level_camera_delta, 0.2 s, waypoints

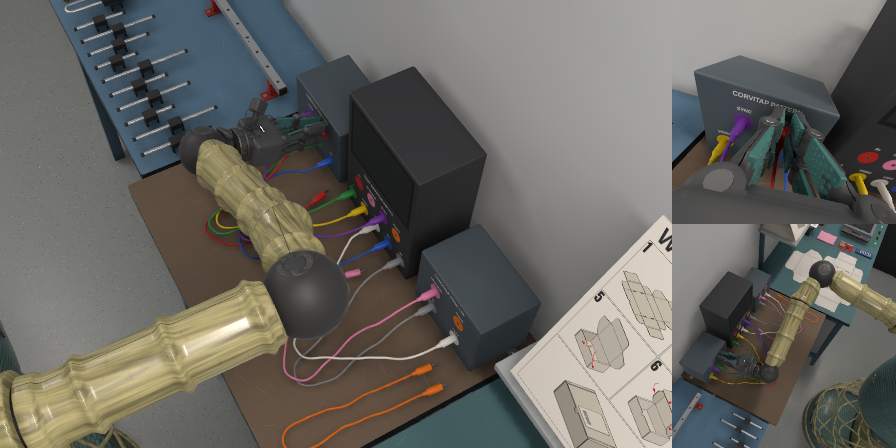R -44 1213 1024, 82 31 48, 50 0 -86, 11. Camera 1333, 0 83 55, 100 0 0

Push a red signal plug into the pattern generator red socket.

R500500500500500500511
